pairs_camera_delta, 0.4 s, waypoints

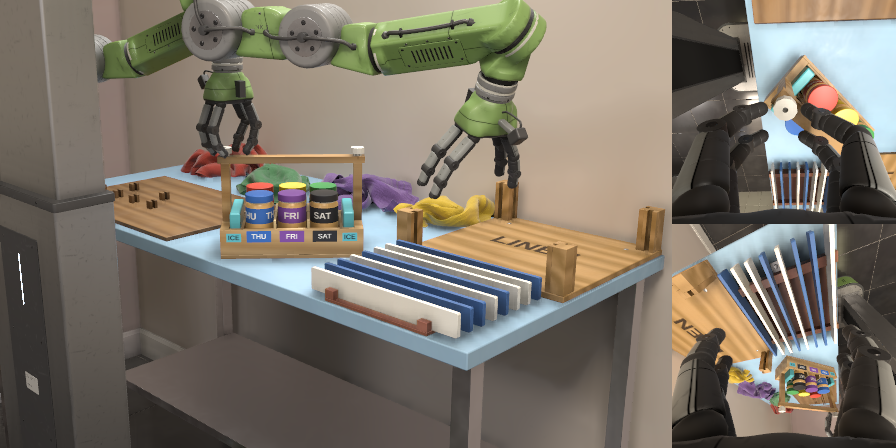R 210 -70 1380, -16 82 55, -89 13 -44, 126, tips 18 -74 147, 18 74 147, -18 74 147, -18 -74 147. L -207 -149 1708, 0 96 27, 75 -18 64, 36, tips 19 26 147, 18 -26 147, -18 -26 146, -18 26 147. Base. Camera 532, 0 -96 -27

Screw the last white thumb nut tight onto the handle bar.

R: position x=+0 y=+0 z=+0 rotation rx=+0.0 ry=+0.0 rz=+0.1 index index_x=+0 index_y=+0 index_z=+0 middle middle_x=+0 middle_y=+0 middle_z=+0 ring ring_x=+0 ring_y=+0 ring_z=+0 | L: position x=+6 y=-3 z=+14 rotation rx=-0.1 ry=-47.1 rz=-13.5 grip=+1 thumb thumb_x=+0 thumb_y=+0 thumb_z=+0 index index_x=+0 index_y=+0 index_z=+0 middle middle_x=+0 middle_y=+0 middle_z=+0 ring ring_x=+0 ring_y=+0 ring_z=+0 | base forward=+0 left=+0 turn_left=+0.0
